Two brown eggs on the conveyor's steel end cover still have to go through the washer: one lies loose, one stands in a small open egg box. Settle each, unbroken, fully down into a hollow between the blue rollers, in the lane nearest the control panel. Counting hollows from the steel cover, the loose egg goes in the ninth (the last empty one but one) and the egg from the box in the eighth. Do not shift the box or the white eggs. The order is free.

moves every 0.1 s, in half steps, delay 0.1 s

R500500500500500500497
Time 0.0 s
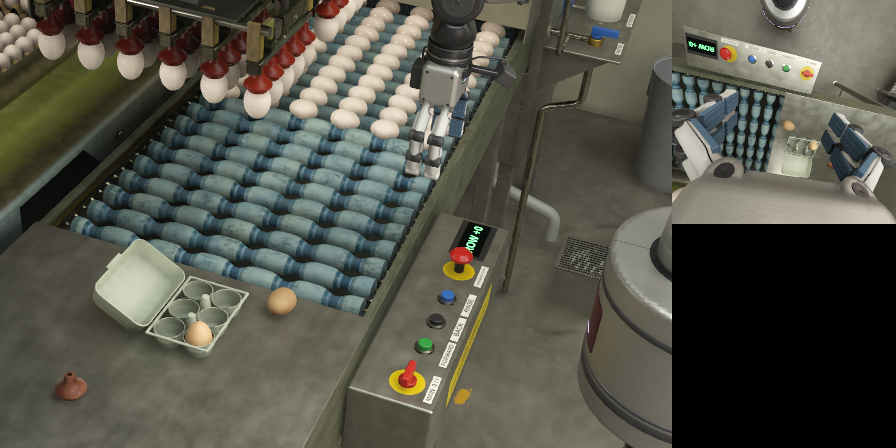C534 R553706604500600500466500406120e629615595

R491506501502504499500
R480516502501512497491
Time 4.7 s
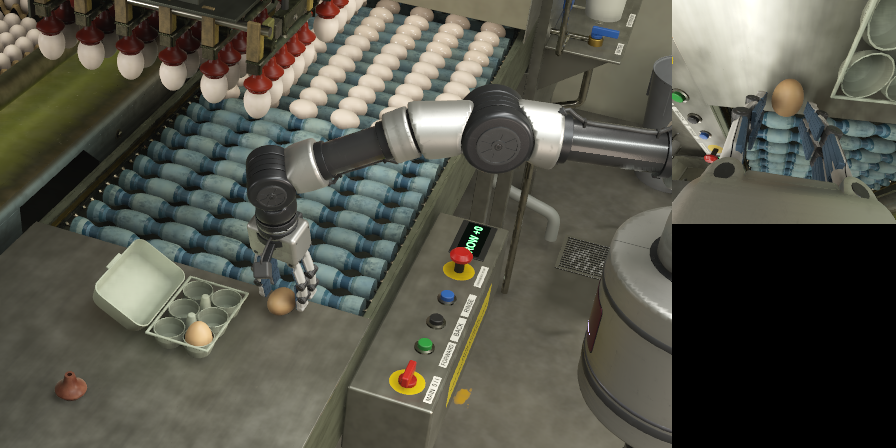C534 R502777609513596524412500547055e571688593

hold
hold
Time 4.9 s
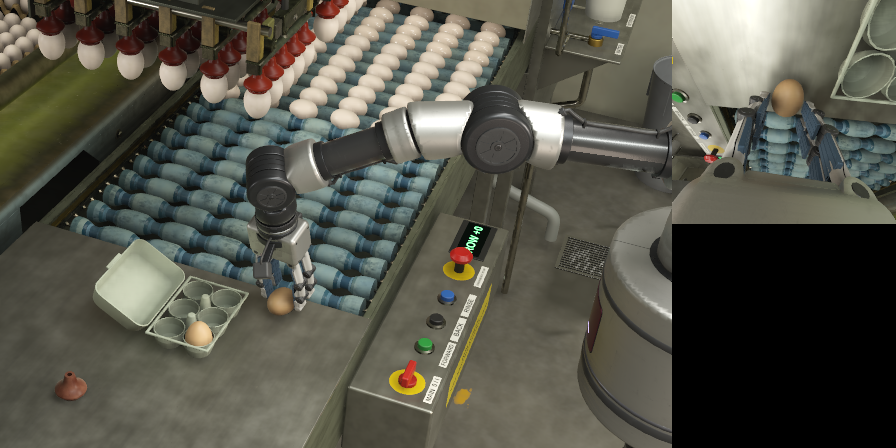C534 R502777609513596524412500547043e571688593

hold
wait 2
R500486500
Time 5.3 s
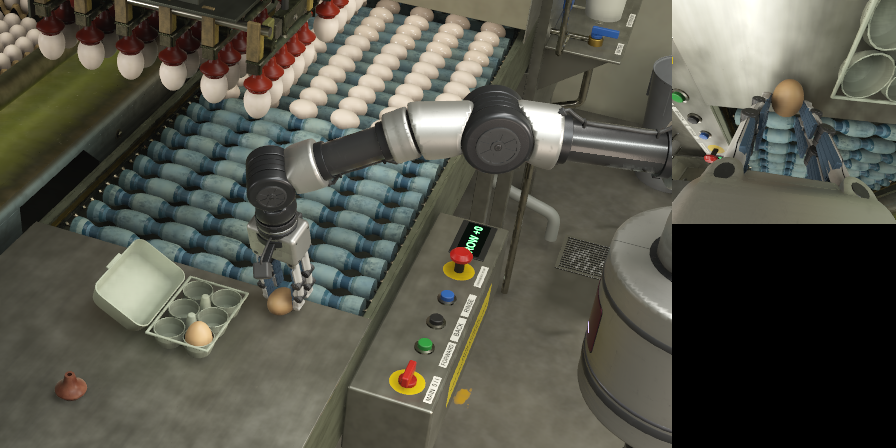C534 R502777609513596524412500547043e571688593

R500472500
R500456500
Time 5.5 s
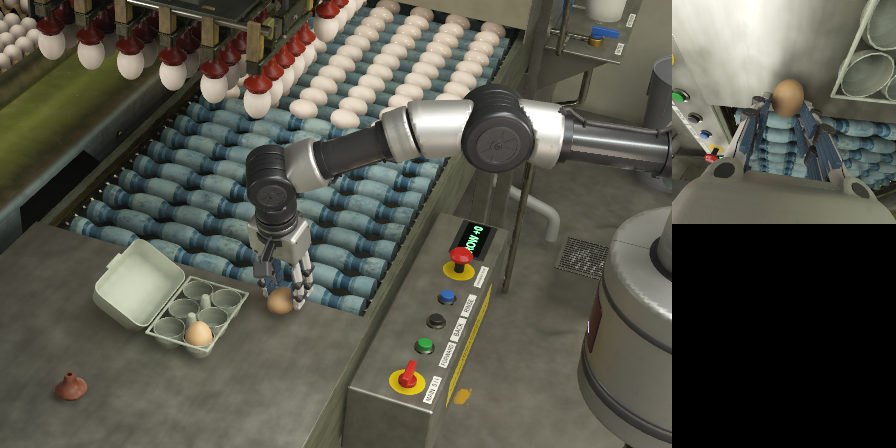C534 R501774609513596524412500547043e571686593

R502450499
R500454500
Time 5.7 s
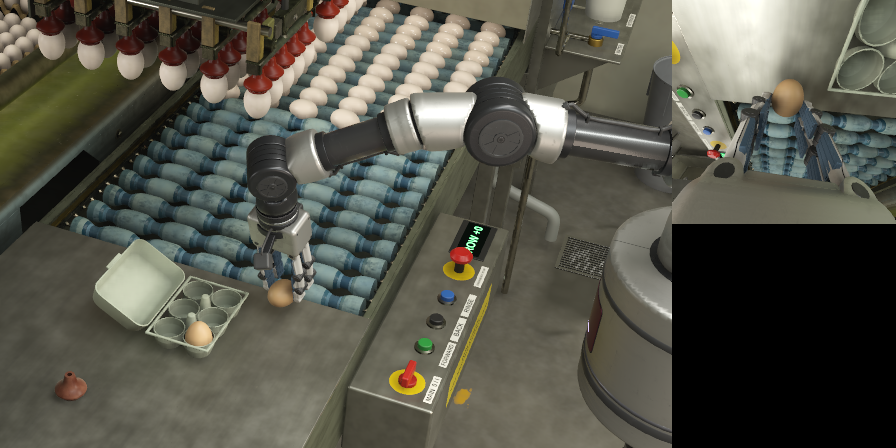C534 R502770609513596524412500547043e571683593

R500468500
R500484500
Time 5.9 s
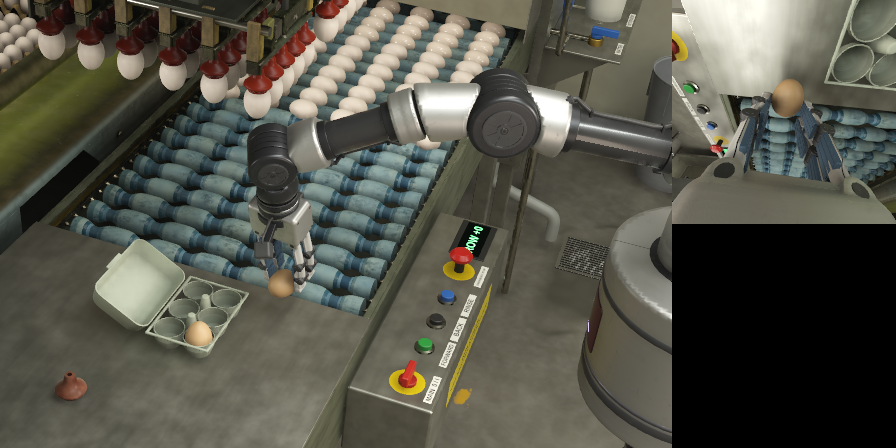C534 R502766609513596524412500547043e572681593

hold
hold
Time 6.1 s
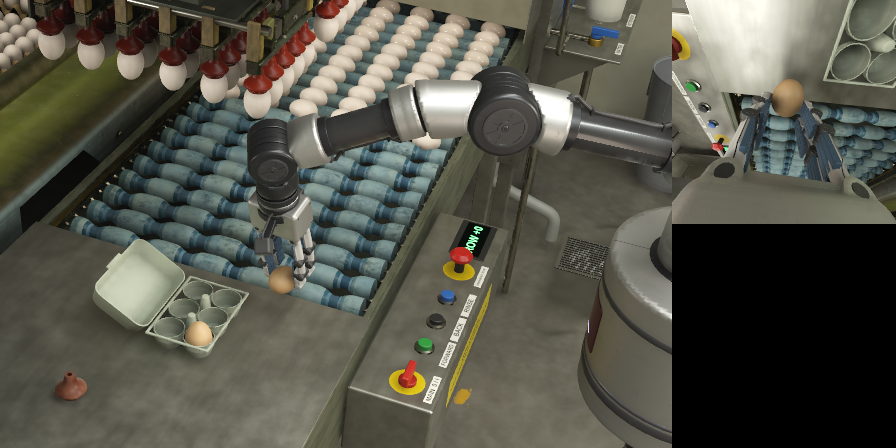C534 R502765609513596524412500547043e572680593

hold
R507488517500494500500
R516472535500486500500
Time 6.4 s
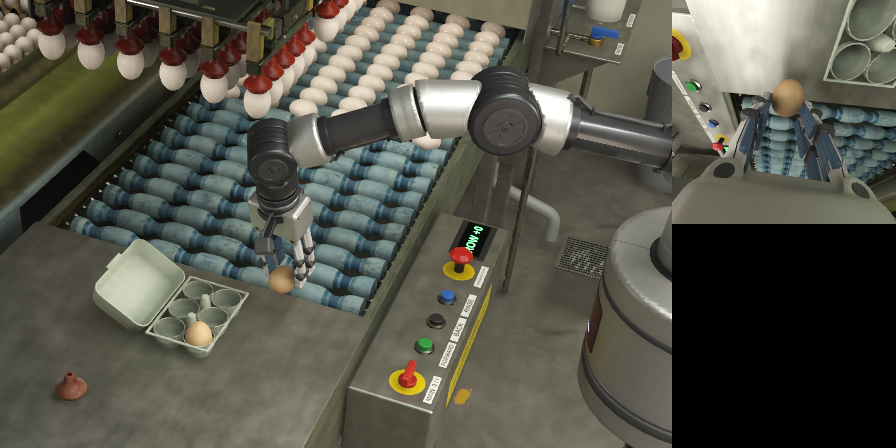C534 R502765609513596524411500546043e572679593

R527450561501478502500
R537440578500470500500
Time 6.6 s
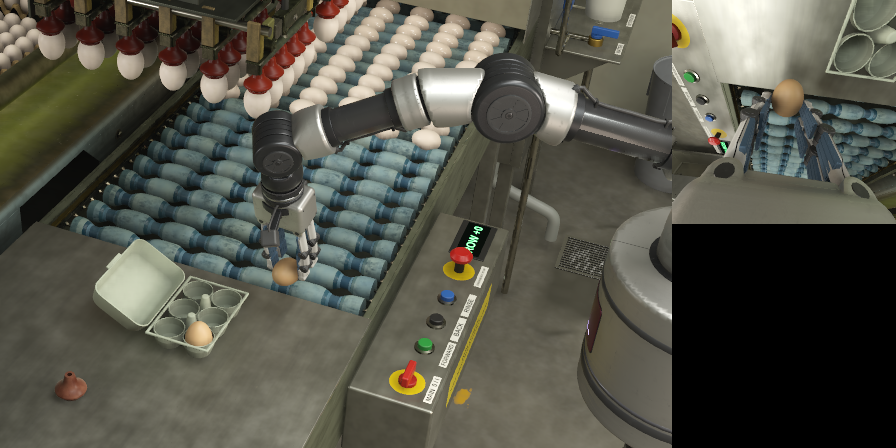C534 R504761615511596525408500540043e574671595

R542446591500464500500
R545460599500460500500
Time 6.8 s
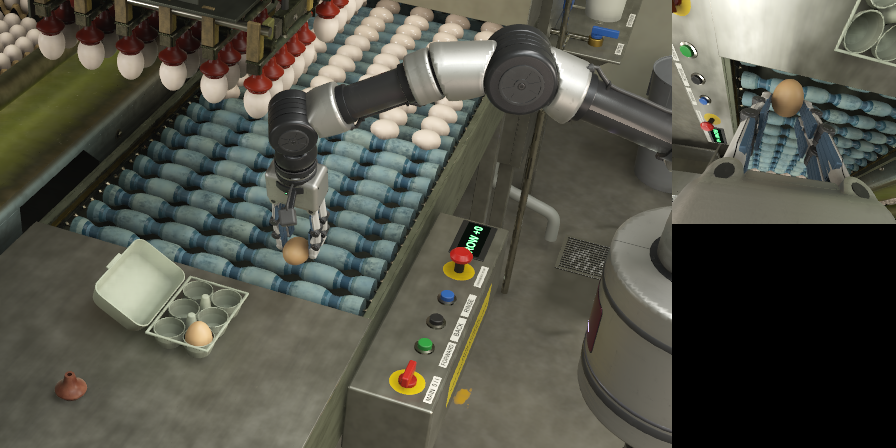C534 R508755623508596526404500529043e578662599

R547484603500458500500
R547502603500458500500
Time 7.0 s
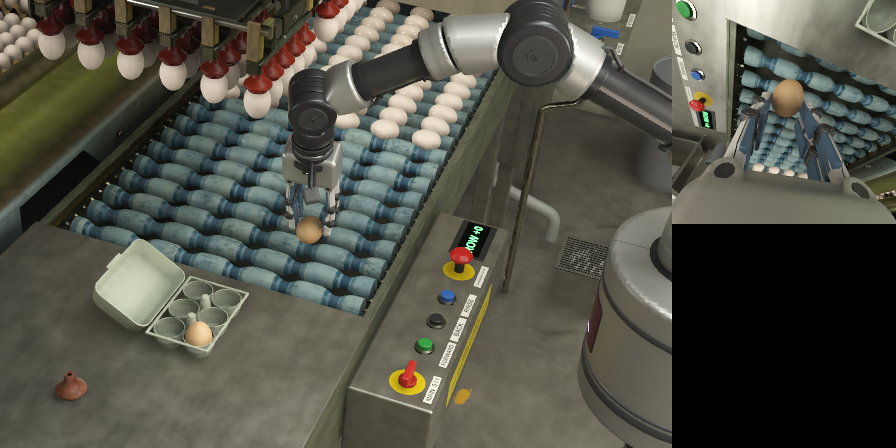C534 R512753633504596527401499515043e583654604

R547518603502458499500
R547522603502460499500
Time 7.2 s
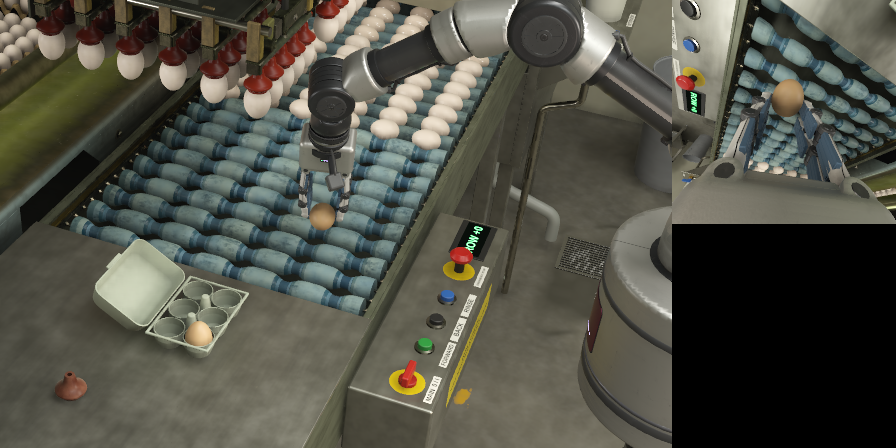C534 R517754643500596527400499501043e586651609

R546524601502460499500
R547526603500460500500
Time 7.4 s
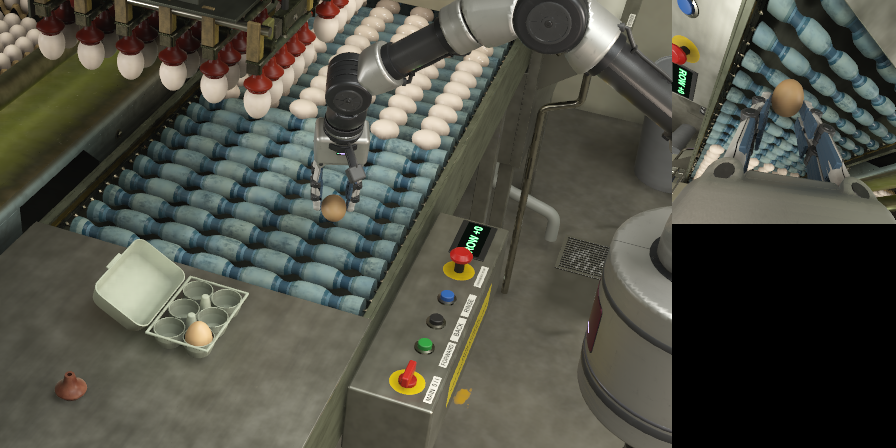C534 R521757653496596527401500488043e588649615

R547526603500458500500
R548526602500458500500
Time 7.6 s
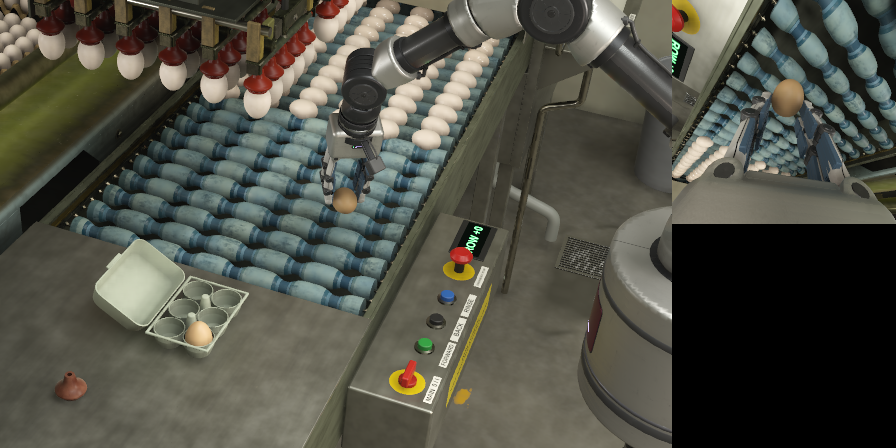C534 R526759663492596526403499474043e591648621

R547524600502458499500
R547524600502458499500
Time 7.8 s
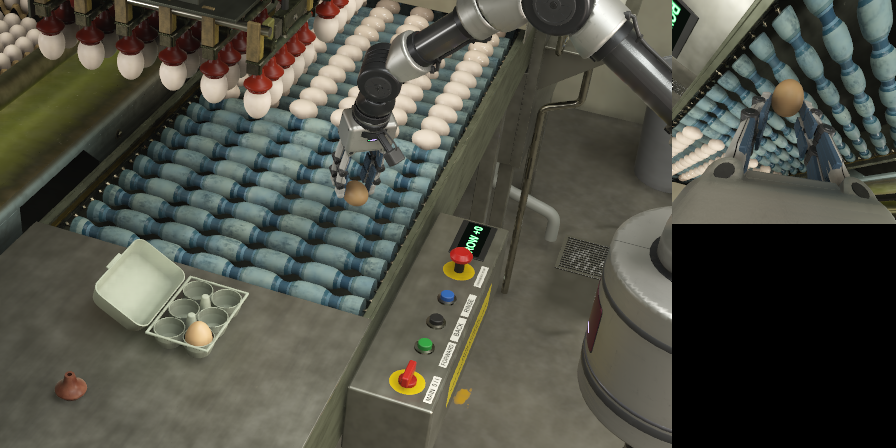C534 R530762673489596525408499461043e594649626

R547526603500458500500
R547526603500458500500
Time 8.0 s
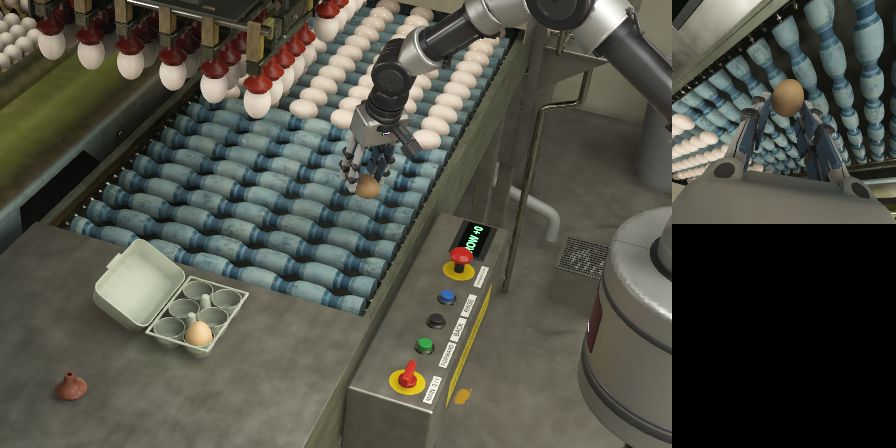C534 R535764682485596523414500448043e597650633

R547524603500458500500
R547524600502458499500
